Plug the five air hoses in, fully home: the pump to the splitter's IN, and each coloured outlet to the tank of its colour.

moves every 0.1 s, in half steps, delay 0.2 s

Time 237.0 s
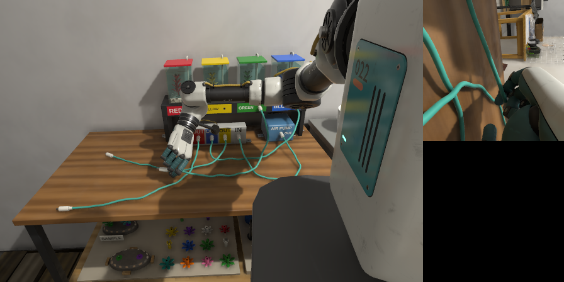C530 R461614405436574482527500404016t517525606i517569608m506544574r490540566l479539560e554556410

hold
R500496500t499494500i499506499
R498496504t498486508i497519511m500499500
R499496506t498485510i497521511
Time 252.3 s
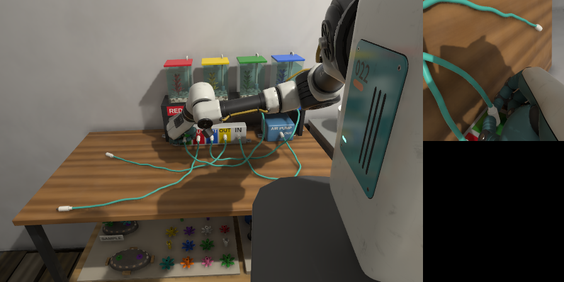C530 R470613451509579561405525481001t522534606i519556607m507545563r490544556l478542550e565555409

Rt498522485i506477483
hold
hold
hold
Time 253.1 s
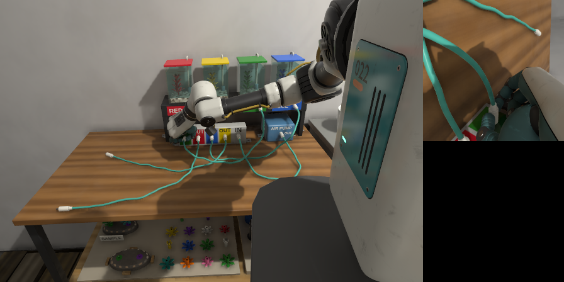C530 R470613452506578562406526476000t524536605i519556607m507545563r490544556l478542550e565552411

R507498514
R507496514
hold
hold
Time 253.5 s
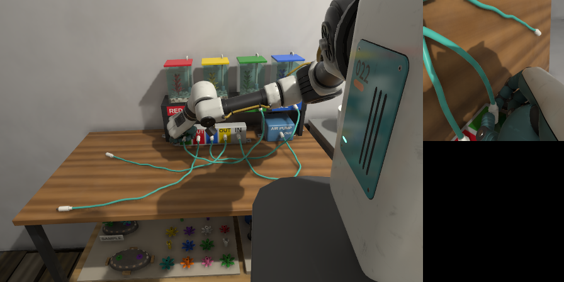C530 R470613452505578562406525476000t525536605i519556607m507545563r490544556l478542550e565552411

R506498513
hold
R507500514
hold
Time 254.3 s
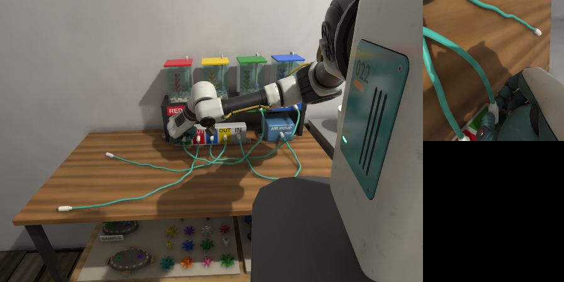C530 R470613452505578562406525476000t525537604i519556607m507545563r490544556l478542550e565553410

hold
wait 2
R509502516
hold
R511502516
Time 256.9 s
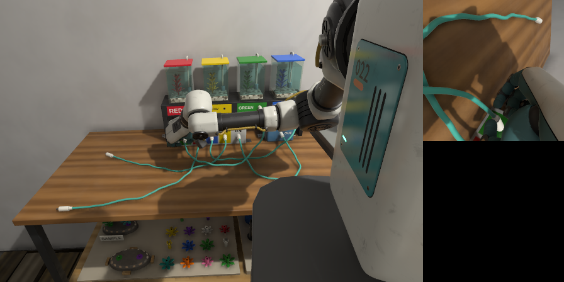C530 R471614446518575564403525497008t518531606i518563608m507544573r490541563l479538558e563568401

Rl500501501
Rr500499501
R500496500r500499501
R501498504500502500500
R502498506t500504500i500495500
R499498503
Rt500504500
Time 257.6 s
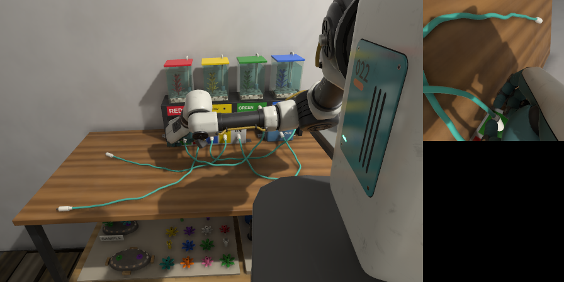C530 R471614446518575564403526498008t517531606i518563608m507543574r490540566l479539560e563567401

Ri501495500
Rt500502500i501495500
Rt500497500i501495500
hold
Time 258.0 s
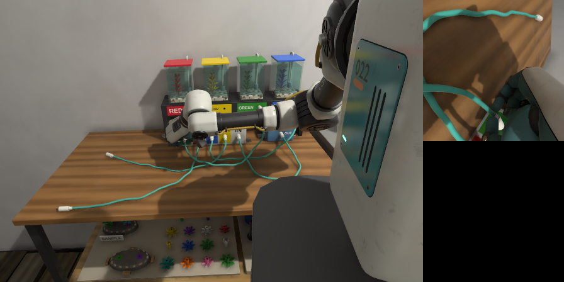C530 R471614447518575564403525498001t517535606i518558608m507543574r490540566l479539560e562568401

Rt500502499i500497498m500500499r500500499
Rt501507498i501495497m500500497r500500497l500500497
Rt501509497i501494496l501500497
Rt501509496i501493496m500500497r500500497
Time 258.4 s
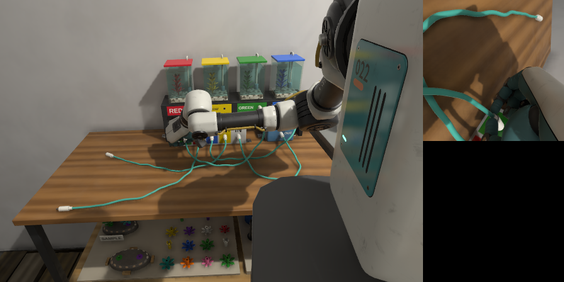C530 R471614447518575564403525498001t517533606i519554608m507543574r490540566l479539560e562568401

R500496500i501492495m500500497r500500497l501501498
R499496503t501509496m500500497l500500498
R501496504m500500497r500500497l500500498
R501494509t501510495i502491494m500500497r500500497l500500498
R501494512t501511495i502490494m500500497l500501498
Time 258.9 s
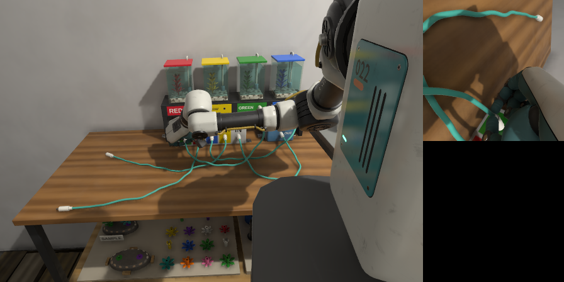C530 R471614447518575564403525498000t517535606i519554608m507544569r490540561l479540556e562568401

R500494514i502489494m500500497r500501497l500501498
R501494516m500500497l500501498
R502494518m500501498l500501498
R502494520t499511495m500501498r499501499
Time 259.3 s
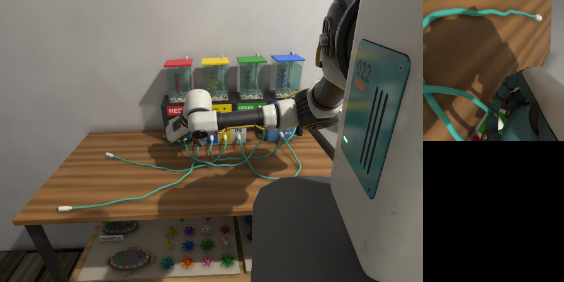C530 R471614448518575564403525498000t519536606i521554608m507544565r490540558l479540553e562567401

R503494522
R503494522
Rr500502499
R502496518
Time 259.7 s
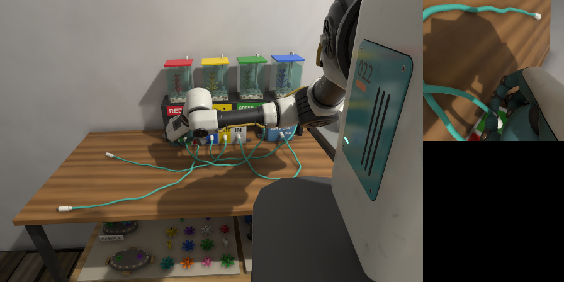C530 R471613449518575563403525498000t520536606i521554608m507545563r490541556l478541551e562565402

R504496519
hold
hold
R502496518
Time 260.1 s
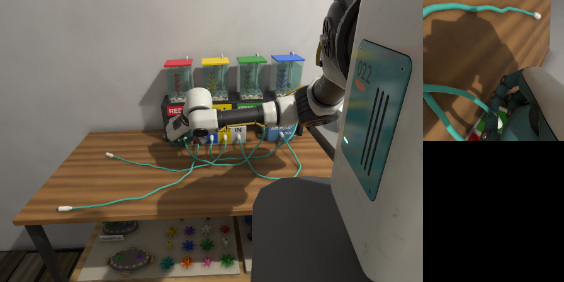C530 R471613449518575563403525498000t520536605i521554608m507545563r490543556l478542551e563565403

R501498519
hold
R502498520
R503498522
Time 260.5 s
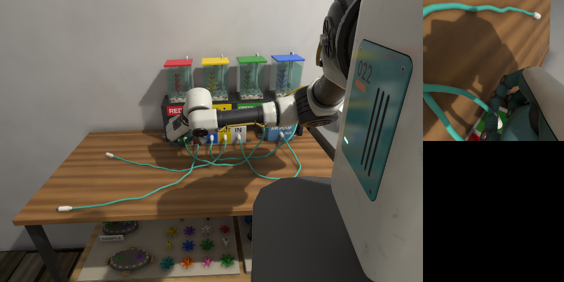C530 R471613449518575563403525498000t520536605i522555608m507545563r490543556l478542551e562565402

hold
R504498524
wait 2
R503498515t498509496i499490494m500500501r500500501
R502498506t498503499i498496497m500499505r500500503l501498502
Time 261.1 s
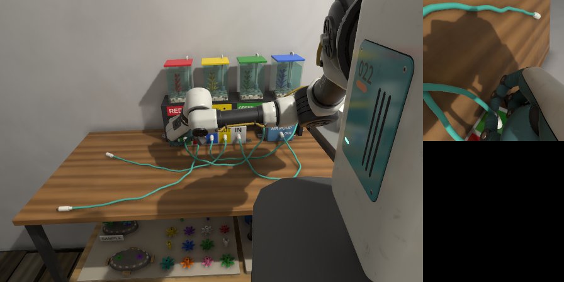C530 R471613449518575563403525498000t520536605i522555608m507545563r490543556l478542551e562565402

R501498497t497496502i496506500m500499506r500498507l501498506
R499498488t497493503i494509501m500498508r500497508l500498505
R500496483t498493503i497509501m499500507r500498506
R500496476t499495501i498507501r500499503l500500502
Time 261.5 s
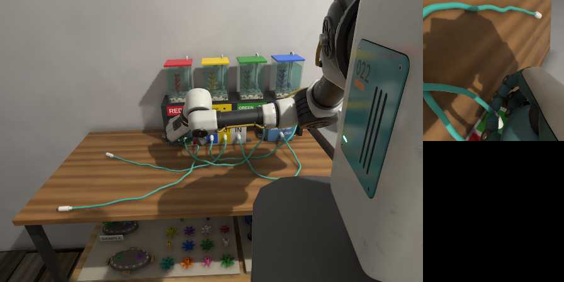C530 R471614449518575564403525498000t519536605i520557607m507544568r490542560l479539555e562566402

R501496480t500499499i500502500m500500502r500500502
Rm500500501l501500502
Ri500499500
Ri500499500l500500502
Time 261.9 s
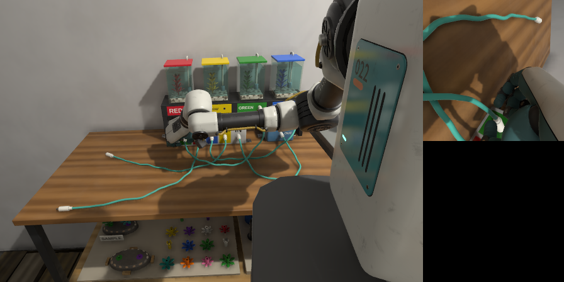C530 R471613446518575564403525498009t518530607i518565608m506543574r490540565l478539558e563568400

hold
R499496496t500497500i500503500l500500501
R500496490
R496492481500498500500
R488482469500496500500
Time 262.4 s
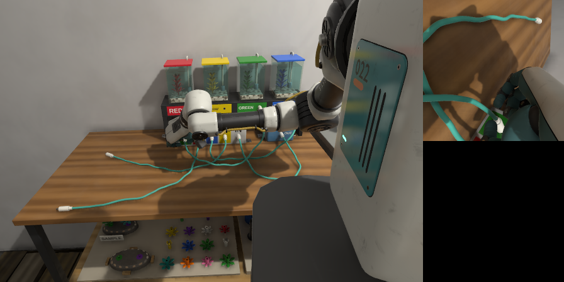C530 R471613445518575564403525498012t518528606i518566608m506543574r490540566l479539560e563568400

R473474458498486501500
R461474447498474504500
R451480444496466505500
R449484443496464505500
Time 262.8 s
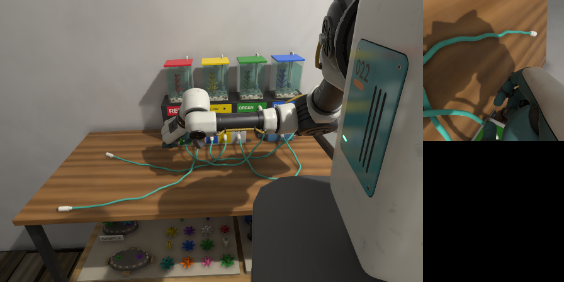C530 R466610437512575565404524489013t518527606i518567608m506543574r490540566l479539560e561570398

R444486444496462505500
R443488442496460505500
R443490442495460506500
R444494444495460506500
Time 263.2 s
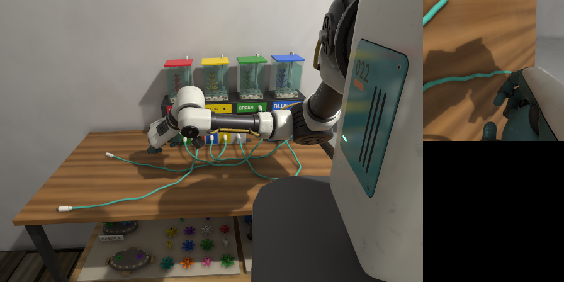C530 R455608426492577563409521464013t518527606i518567608m506543574r490540566l479539560e556575394

R443494445495462506500
R441496446496462505500
R441494446496462505500
R444496447495460506500
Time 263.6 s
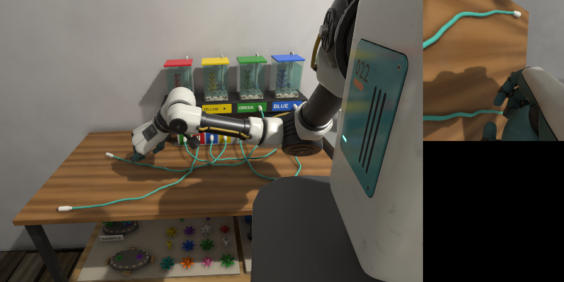C530 R444607417475578557419516443013t518527606i518567608m506543574r490540566l479539560e551579390

R444498447493460505500
R444498447495462506500
R442498448496462505500
R445500448496462505500
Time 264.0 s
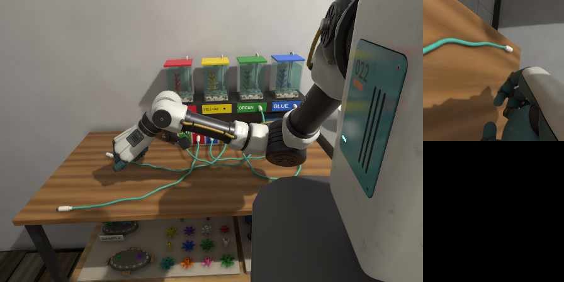C530 R432607406459579546437512423013t518527606i518567608m506543574r490540566l479539560e541582385

R442500448496460505500
R443502449495460506500
R444504451495462506500
R447506451496462505500
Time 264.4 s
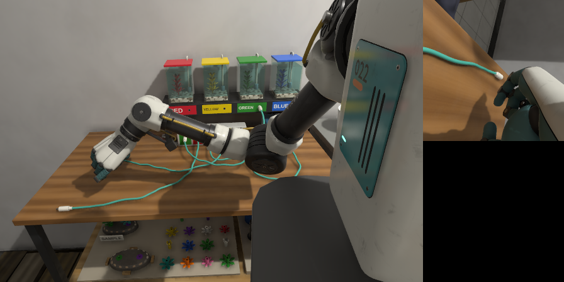C530 R418608394444578528463507407013t518527606i518567608m506543574r490540566l479539560e525582379

R446506450496462505500
R447506451496462505500
R448510453496462505500
R453512457496462505500
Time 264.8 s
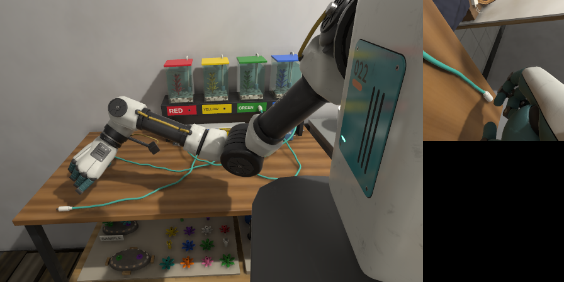C530 R408610385437577512485503401013t518527606i518567608m506543574r490540566l479539560e514580375

R462516463496470505500
R471518472497480502500
R485518481
hold
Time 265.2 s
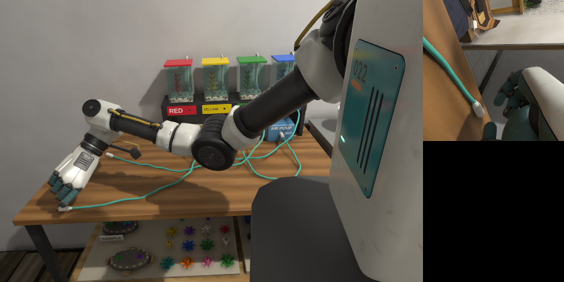C530 R399613376434575495508500400013t518527606i518567608m506543574r490540566l479539560e499572371

hold
R503496501501500502500
hold
hold
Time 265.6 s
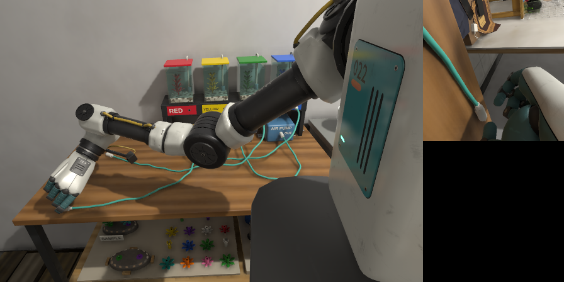C530 R397615374434575493510500400013t518527606i518567608m506543574r490540566l479539560e495569369

R501508497500504500500
R499520496500506500500
R501526494
R502518496500502500500
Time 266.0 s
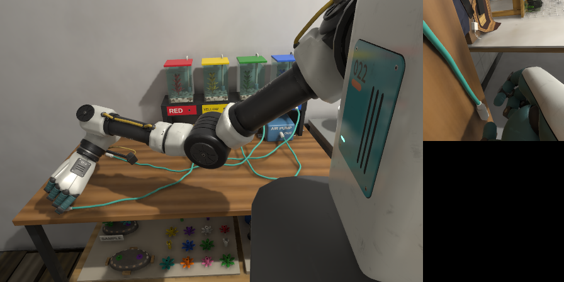C530 R397617374433574495508500400013t518527606i518567608m506543574r490540566l479539560e496570369

R503512498
R503508498
hold
Rt500499501
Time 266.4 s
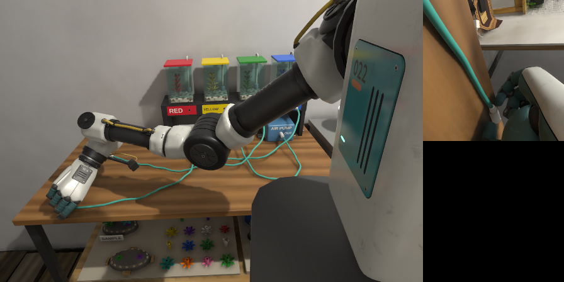C530 R397620374433574495507500400013t518527606i518567608m506543574r490540566l479539560e495569368

hold
Rt500504500i500495500
hold
hold
Rt500503500i500495500
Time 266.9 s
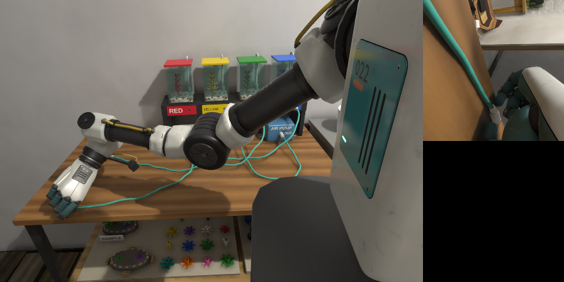C530 R397620374433574495507500400010t517529606i517565607m506543574r490540566l479539560e495569368

hold
Ri500495500
R503504501t500502500
Ri500495500
Rt501503500
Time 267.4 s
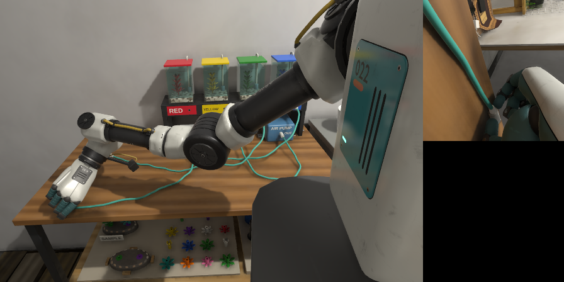C530 R397620374433574495507499400005t517533606i518562607m506543574r490540566l479539560e495569368

Ri501496501
Rt500499500i500500501
Rt500500499i500498499r500500499l500500499
Rt501503498i501496498m500500497r500500497l501500497
Rt501505498i501494498
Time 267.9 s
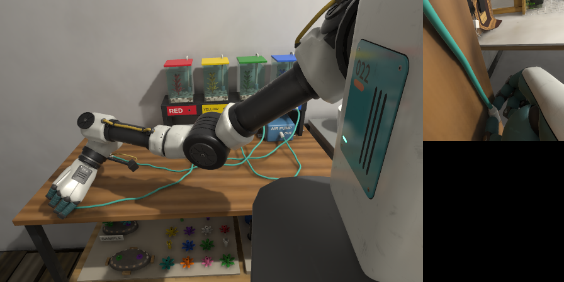C530 R397620374433574495507499400002t517534606i518560608m506543574r490540566l479539560e495569368

R504502499m500500497r500500497
R504494499m500500497r500500497l501500497
R503486501t501505498i501494498m500500497
R503480501m500500497r500500497
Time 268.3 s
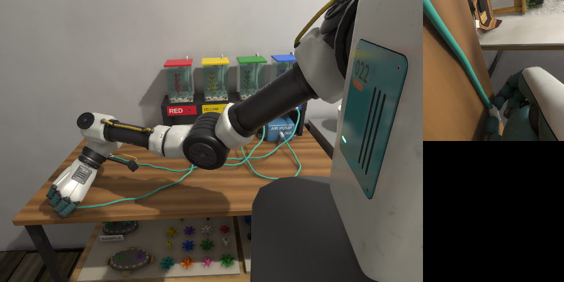C530 R397620374433574495507500400001t517535605i518559607m506543571r490540563l479539557e495569368

R503472498t500504498i500496498m500500497r500500497l500500498
R503472498t500502499i500498499m500500497l500501498
R502472496m500501498r500501499l500501499
R501480497r499502500l500501500
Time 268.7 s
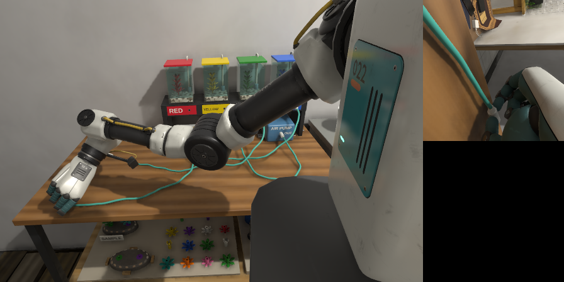C530 R397617374433574495507500400001t518535606i518559608m506543567r490540559l479539554e496570369

Rm500501501
hold
hold
hold
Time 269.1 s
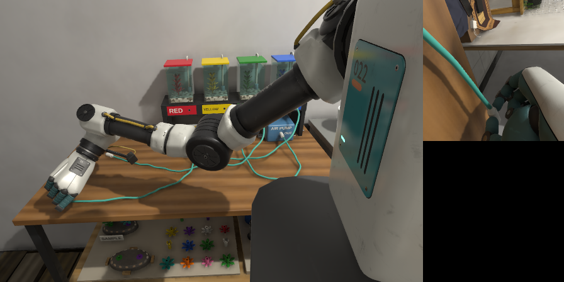C530 R397615374433575495507500400002t517534606i518559608m506544566r490541559l479540553e496570369

hold
R503494498
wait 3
R514484510502504496500t500505498i501495498l500500501
R527472525505508494500t501508496i502492496m500500499l500501500
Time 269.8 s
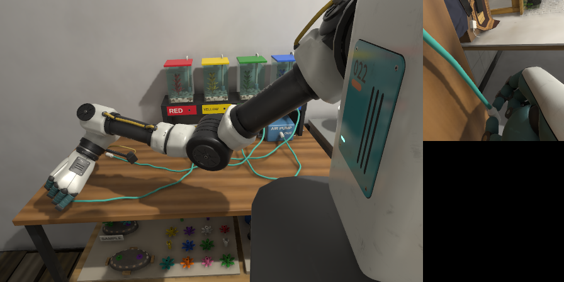C530 R397614374433574495507500400002t517534606i518559608m506544566r490541559l479540553e497570369

R542466544511516488500t501509496m500500498r500501498l500501499
R552468554512524482500i501491496l500501498
R558470562514530478500m500500498r500501498
R561472564514532478500t501510496i501490495r500501498
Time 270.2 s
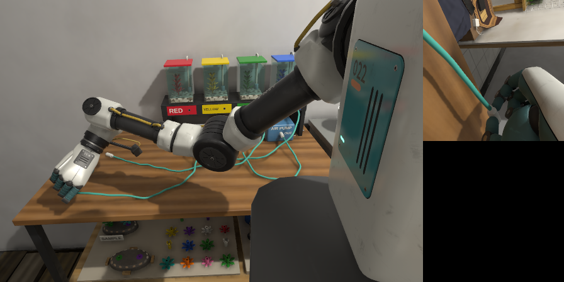C530 R401611379437577502502503400002t517535606i519558608m506544565r490542559l478541553e501573371

R561474564514532478500t501510495l500500499
R563474566514532478500t501512494i502489493m500501499
R564474565515532480500t502514492i503487492
R566476564515532480500t502516491i503485490
